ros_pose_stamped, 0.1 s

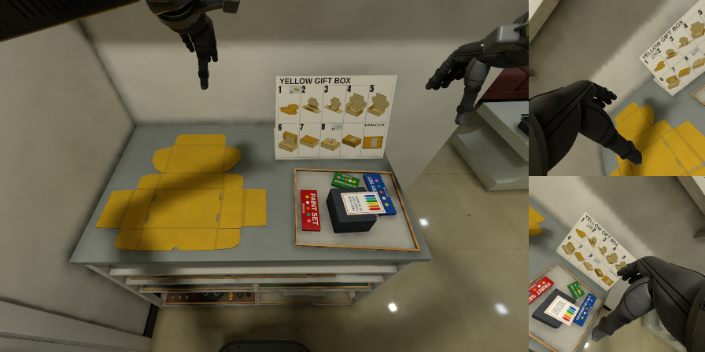R 482 -311 1221, 0 1 -100, 100 0 0, 81, tips 13 -10 103, 18 89 104, 3 89 105, -11 90 102, -24 88 86. L 560 96 1236, 0 1 -100, -100 0 0, 81, tips 13 10 103, 18 -89 104, 3 -90 105, -11 -90 102, -24 -88 86. Base. Camera 132 -10 1455, 63 1 -78, 0 -100 -1
right_pose: {position: {x: 0.4822, y: -0.3109, z: 1.2206}, orientation: {x: -0.707, y: -0.707, z: -0.002, w: 0.004}}
right_gripper: {position: 0.0806}
right_thumb: {thumb_x: 0.0125, thumb_y: -0.0103, thumb_z: 0.1033}
right_index: {index_x: 0.0177, index_y: 0.0890, index_z: 0.1043}
right_middle: {middle_x: 0.0033, middle_y: 0.0895, middle_z: 0.1053}
right_ring: {ring_x: -0.0106, ring_y: 0.0899, ring_z: 0.1022}
right_little: {little_x: -0.0237, little_y: 0.0878, little_z: 0.0858}
left_pose: {position: {x: 0.5602, y: 0.0962, z: 1.2356}, orientation: {x: -0.707, y: 0.707, z: 0.004, w: 0.002}}
left_gripper: {position: 0.0806}
left_thumb: {thumb_x: 0.0127, thumb_y: 0.0104, thumb_z: 0.1033}
left_index: {index_x: 0.0177, index_y: -0.0891, index_z: 0.1042}
left_middle: {middle_x: 0.0033, middle_y: -0.0896, middle_z: 0.1052}
left_ring: {ring_x: -0.0105, ring_y: -0.0901, ring_z: 0.1021}
left_little: {little_x: -0.0237, little_y: -0.0879, little_z: 0.0857}
base: {forward: 0.0000, left: 0.0000, turn_left: 0.000}

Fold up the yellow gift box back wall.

right_pose: {position: {x: 0.4815, y: -0.3044, z: 1.2230}, orientation: {x: -0.707, y: -0.707, z: 0.000, w: 0.001}}
left_pose: {position: {x: 0.5596, y: 0.1028, z: 1.2358}, orientation: {x: -0.707, y: 0.707, z: 0.002, w: 0.000}}
base: {forward: -0.0116, left: 0.0319, turn_left: 0.015}
